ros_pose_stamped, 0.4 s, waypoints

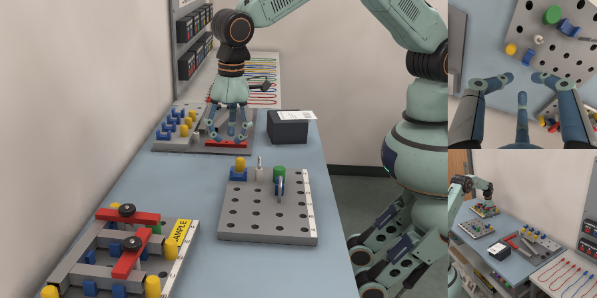R 521 299 989, 3 0 -100, 7 100 0, 35, tips 0 -26 147, 22 13 146, -22 13 147. Base. Camera 425 1221 1370, 11 -91 -41, -99 -12 0
pose: {position: {x: 0.5209, y: 0.2987, z: 0.9893}, orientation: {x: 0.033, y: 0.999, z: -0.002, w: 0.013}}
gripper: {position: 0.0354}
thumb: {thumb_x: 0.0000, thumb_y: -0.0259, thumb_z: 0.1467}
index: {index_x: 0.0220, index_y: 0.0129, index_z: 0.1465}
middle: {middle_x: -0.0222, middle_y: 0.0129, middle_z: 0.1466}
base: {forward: 0.0000, left: 0.0000, turn_left: 0.000}

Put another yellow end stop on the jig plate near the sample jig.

pose: {position: {x: 0.5995, y: 0.1778, z: 0.9861}, orientation: {x: 0.061, y: 0.998, z: 0.008, w: 0.022}}
gripper: {position: 0.0350}
thumb: {thumb_x: 0.0000, thumb_y: -0.0260, thumb_z: 0.1467}
index: {index_x: 0.0222, index_y: 0.0129, index_z: 0.1464}
middle: {middle_x: -0.0224, middle_y: 0.0129, middle_z: 0.1465}
base: {forward: 0.0000, left: -0.0001, turn_left: 0.000}
